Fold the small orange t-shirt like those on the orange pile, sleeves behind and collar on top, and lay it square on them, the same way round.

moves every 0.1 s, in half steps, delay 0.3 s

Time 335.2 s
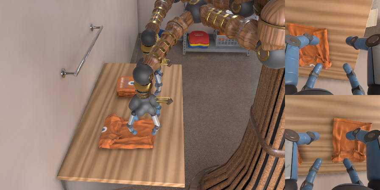C535 R503720575499600490424492435100t500440679i560500679m500560679r440500679e544623674 L498720501500600510565507425100t500560679i560500679m500440679r440500679e559614569

R503498497 L503500497
hold
hold
L503498499
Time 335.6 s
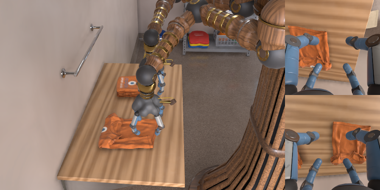C535 R505720575499599490424493435100t500440679i560500679m500560679r440500679e545623675 L500720500501599511565508425100t500560679i560500679m500440679r440500679e560614569

hold
L503500499
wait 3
R503504497t500505500i494500500m500494500r506500500 L501506498t500494500i494500500m500506500r506500500
R503512497t500511500i488500500m500489500r512500500 L501512503t500489500i489500500m500512500r512500500
R502522494502500501500t500512500i487500500m500488500r512500500 L500522506497500501500t500488500i488500500m500512500r512500500
R500528492t500512500i487500500m500488500r512500500 L499528510496500501500t500488500i488500500m500513500r513500500
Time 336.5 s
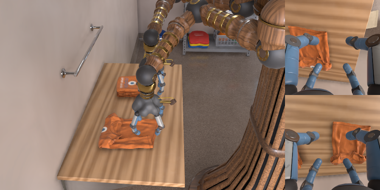C535 R505720575499599490424493435099t500441679i560500679m500560679r440500679e545623674 L500720500501599511565508425099t500560679i560500679m500441679r440500679e560614569

R503532490504500499500t500512500i487500500m500488500r513500500 L497532510496500501500t500488500i488500500m500513500r513500500e506520502
R503536490504500499500t500511500i488500500m500488500r512500500 L496534511t500489500i488500500m500512500r512500500e504520501
R502536488504500501500t500505498i491500497m500491497r509500497 L498538512497500501500t500494498i491500497m500509497r509500497e508524502
R504538489504500501500t500501500i498500499m500498499r502500499 L498538514496500501500t500499500i498500500m500502500r502500500e510524503
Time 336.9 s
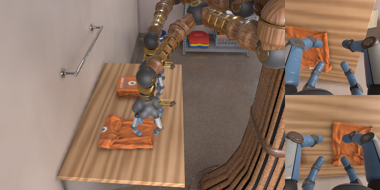C535 R506727574499600492424494435066t500458679i542500679m500544679r457500679e543627672 L499727503501600508565506425065t500542679i544500679m500458679r457500679e562618570

R503536490504500499500t500502500i496500499m500497499r503500499 L498536514496500501500t500498499i497500499m500503499r503500499
R502536492504500499500t500510497i486500495m500486495r514500495e485518481 L498536512t500490497i487500495m500514495r514500495
R503536490504500501500t500500501i500500501m500501501r500500501e487518481 L496536511497500501500t500499501i500500501m500500501r501500501
R504538489504500501500t500501500i499500500m500500501r501500500e487522481 L496536513496500501500t500499500i498500500m500503499r503500499
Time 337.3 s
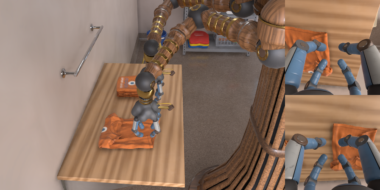C535 R506736572500600494424496435053t500464678i535500678m500536678r465500678e540632668 L498735506501600505565504424052t500536678i536500678m500465678r465500678e564623571

R503538490504500501500t500496502i507500503m500506503r493500503 L498538514496500501500t500504502i506500503m500493503r493500503
R503534490504500499500 L498536512
R502534492 L498532512497500501500t500502501
R502530492504500501500r499500501 L499530510
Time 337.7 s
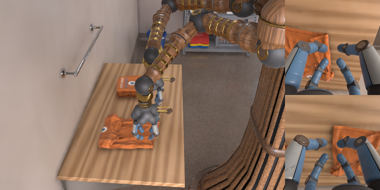C535 R506743571500600497424498435046t500467678i530500677m500533678r469500677e537637664 L497743509501600503565502424043t500532678i532500677m500470677r470500677e565628571

R502522492 L500522506497500501500
R502514494502500501500 L501514504
R503506497 L501506503
hold
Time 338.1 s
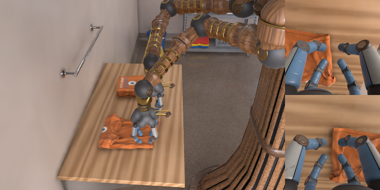C535 R506750570500600500424500435050t500465679i534500679m500534678r465500679e535641661 L496750511501600501565500424049t500534679i535500679m500466679r466500679e567633571

hold
hold
hold
hold
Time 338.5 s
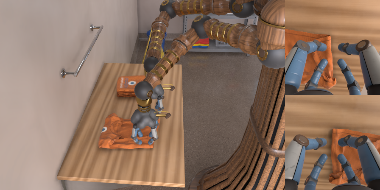C535 R506752569500600500424500435050t500465679i534500679m500534678r465500679e535642661 L496751512500600500565500424049t500534679i535500679m500466679r466500679e568634571

L501500496
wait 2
L501498498
hold
R503500499
R503504499 L503504499
R503510499 L503512499
R503518499 L501520496e493510496
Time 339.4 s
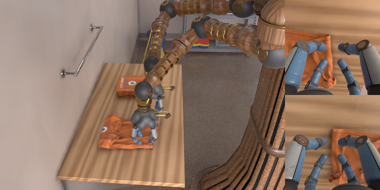C535 R506752569500600500424500435050t500465679i534500679m500534678r465500679e535642661 L496751512500600500565500424049t500534679i535500679m500466679r466500679e567634571

R503524499 L501524496e492514493
R504526499 L503526499e495516494
R505526497 L503526499e495518494
R505526497 L503526499e495518494
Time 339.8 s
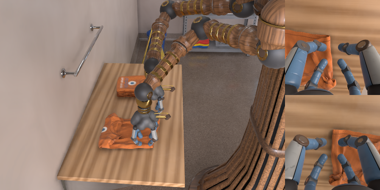C535 R506755569500600500424500435050t500465679i534500679m500534678r465500679e535644660 L496755512500600500565500424049t500534679i535500679m500466679r466500679e567636570

R504524499 L503526499e495516494
R504524499 L503526499
R504526499 L503524497
R504520499 L501520498
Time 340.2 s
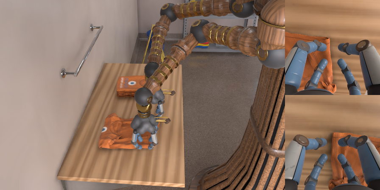C535 R507762570500600500424500435050t500465679i534500679m500535678r465500679e536648659 L496761512500600500565500424049t500534679i535500679m500466679r466500679e566640569

R503512499 L501514498
R503506499
hold
hold
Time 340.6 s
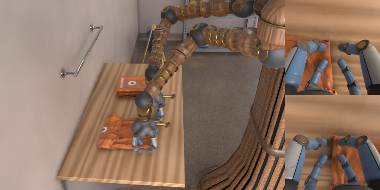C535 R507767570500600500424500435050t500465679i534500679m500535678r465500679e537651658 L496766512500600500565500424049t500534679i535500679m500466679r466500679e566643568

hold
L501500498
R501500496 L501502498m500499500
R501502498 L503504499
L503504499
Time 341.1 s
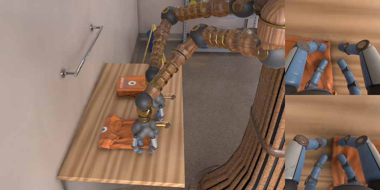C535 R507767570500600500424500435050t500465679i534500679m500535678r465500679e537651658 L496766512500600500565500424049t500534679i535500679m500466679r466500679e566643568

R503500499 L503504499
R503500497
R503502497
R501504498 L501504496
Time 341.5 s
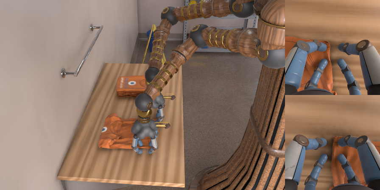C535 R507767570500600500424500435050t500465679i534500679m500535678r465500679e537651658 L496767512500600501565500424049t500534679i535500678m500466679r466500679e566644568

Ri501500500
R503502499 L503502499
Rm500501501 Li500500501
Ri502500501
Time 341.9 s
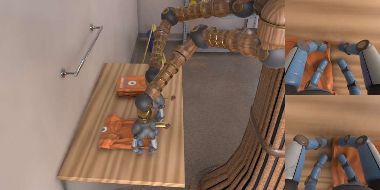C535 R507768570500600500424500435049t500465679i534500678m500534678r465500679e537652658 L496767512500600501565501424049t500534679i534500678m500466678r466500679e565644567

Li501500501m500499501
R501502498t500505500i497500501m500496501r505500500 Lt500495500i496500501m500504501r505500500
R501502496 L503502499i496500500m500504500
Rt500505500i496501500m500496500r506500500 L502504501t500495500i495500500m500505500r506500500
R501502496t500505500i495501500m500495500r506500500 L502504501t500495500i495500500m500506500r506500500
R502502494t500505500i495500500m501495500r506500500 L504502501t500495500i495499500r506500500
R502502494t500505500i496500500m501496500r506500499 L504502501t500495500i495499500m501505500r506500500
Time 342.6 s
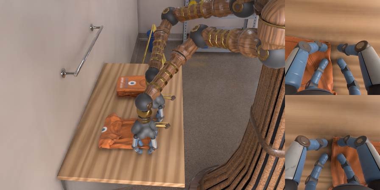C535 R507768569500600500424499435041t500470679i531500679m499530679r470500679e537652658 L496767512500600501565501424041t500529679i530501679m499469679r470500679e566644568

R502502494t500505500i496500500m501496500r506500499 L504504501t500495500i495499500m501506500r506500500
Rt500505500i496500501m501496501r506500500 L502504501t500495500i495499500m501505500r506500500
R501502496t500505500i496501501m501496501 L502502501t500495500i495499500m501506500r506500499
R501502496t500505500i496501500m501496500r505500500 L504504501t500495500i495499500m501506500r506500499
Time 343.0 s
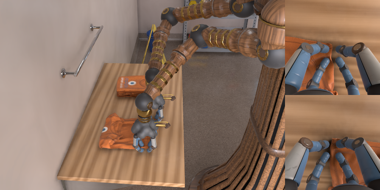C535 R507768568500600500424500435028t500477679i525499678m499525678r477500679e536652657 L496767513500600501565501424029t500523679i524501679m499475679r477500679e566644568

R502504494t500505500i495501500m501495500r506500500 L504504501t500495500i495499500m501506500r506500500
R502502494t500505500i495500500m500495500r506500500 L504504501t500495500i495499500m501506500r505500500
R501502496t500505500r506500500 L504504501t500495500i495499500m502500500r505500500
R501504496t500505500i495501500m501495500r507500499 L504504501t500495500i495499500r506500500
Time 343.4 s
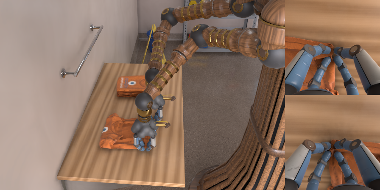C535 R507768568500600500424500435018t500482679i520500679m500520678r482500679e536653657 L496767514500600501565501424017t500517679i520501679m498480679r483500679e567643568

R501504496t500506500i495501500m501495500r507500499 L503504503t500494500i495499500r506500500
R502504494t500507499i495501500m501495500r508501499 Lt500494500i494499500r507500501
R502504494t500505498i494500499m500494499r506501499 L501504503t500493499i500499500m501499500r509501500
R502504494t500503498i498500499m500493499r503501498 L501506503t500490499
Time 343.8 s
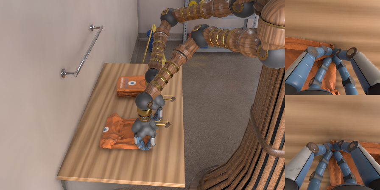C535 R507768567500600500424500435009t500487680i516500679m500515679r487499680e536653656 L496767514500600501565500424010t500512680i515501679m499482679r489500680e567643568

R502506494t500509496i491500496m500492496r512501494 L501506503t500486493i485499492m501514493r519501490
Rt500519490i478500487m500479487r525501485 L501504503t500477485i471499483m501527485r533502480
R503504499t500527483i467500477m500469477r537502474 Lt500471478i463500474m500535477r545503469
Rt500529480i463500472m500464472r541501469 Lt500472479
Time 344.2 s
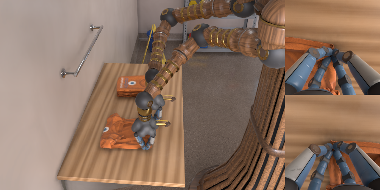C535 R507767566499600500424500435005t500488681i515500680m500513680r488498681e535653655 L496767515500600500566500424006t500508683i512500679m500483678r492497683e567643569

Ri463500473m500464473
Rr540501470
hold
hold
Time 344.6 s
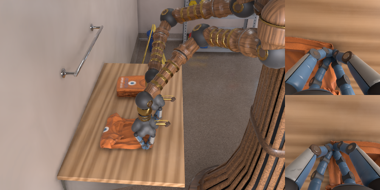C535 R507767566500600500424500435003t500489681i514500680m500512680r489499681e535653655 L496767515500600500565500424002t500508681i510500679m500486678r493497682e568643569

R499496497 L500496500
R494490498 L497490501
R490482499 L496482501
R485472500 L494472500
R480466498 L491466501499502502500
R478464497 L489466501
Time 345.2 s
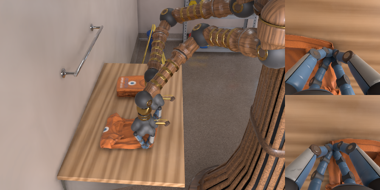C535 R505766566500600500424500435003t500490681i514500680m500512680r489499681e535652656 L495765516500600500565500424002t500508681i510500679m500486678r493497682e568642569

R477464499 L485466500e487478500
R475464500 L482466498
R475466500e490476499 L480468496
R475466499498500499500e490478497 L482468498501500498500t500472481
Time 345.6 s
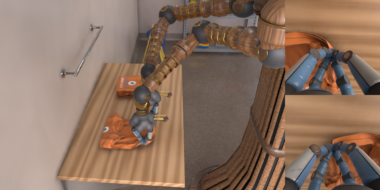C535 R500757566500600500424500435003t500490681i514500680m500512680r489499681e533647656 L492757516499600500565501424002t500508680i510500679m500486678r493497682e567638570

R475466499e492476500 L481464500
R475466499e494480500 L481466500
R475466499 L479466500502500501500
R473468500 L477468499
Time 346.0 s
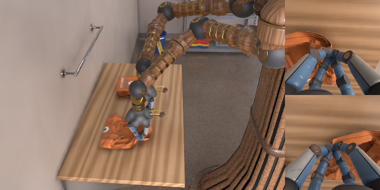C535 R494750566500600499424499435003t500490681i514500680m500512680r489499681e531642656 L487750517500600500565500424002t500508681i510500679m500486678r493497682e565633570

R475470500 L479470500
R477474499 L479474502
R484480499498500499500 L485480502
R490486499 L492486500
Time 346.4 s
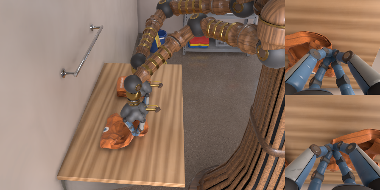C535 R488743567500600499424500435003t500490680i514500680m500512680r489499681e530638656 L482743517500600501565501424002t500508681i510500679m500486678r493497682e562630569

R496492501 L497492497
hold
hold
hold
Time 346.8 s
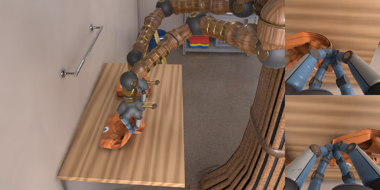C535 R485741567501600498424499435003t500490680i514500680m500512680r489500681e530637656 L480741517500600501565501424002t500508681i510500679m500486678r493497682e561628569

L501498498
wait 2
R499492497 L499494497
R492486498 L494488498
R488482498 L490482497e482488492
R484478499 L487478496
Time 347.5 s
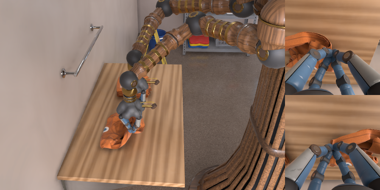C535 R485741567500600498424499435003t500490680i514500680m500512680r489500681e529637656 L480740517500600501565501424002t500508681i510500679m500486678r493497682e560628568

R481470500e491478495 L482470497
R479464500 L480464498
R473458500 L476460497
R471456499 L476456497
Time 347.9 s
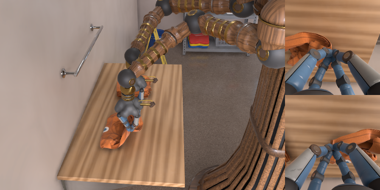C535 R481736567501600498424499435003t500490680i514500680m500512680r489500681e528633655 L476736517500600501565501424002t500508681i510500679m500486678r493497682e558625568

R470454501 L474452496
R473452500 L474452496e476472488
R473452500 L474452496e478472489
R473452500 L476452497
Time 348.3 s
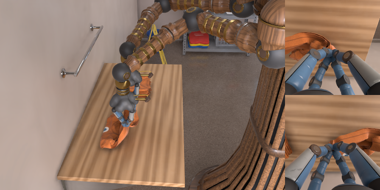C535 R475727567500600498424499435003t500490680i514500680m500512680r490500681e527628654 L470726517500600501565501424002t500508680i510500679m500486678r493497682e555621567

R475452500e490472491 L478452495
R477450501 L478450497
R479450500501500503500 L478450497502500501500
R479450500 L480450498501500503500
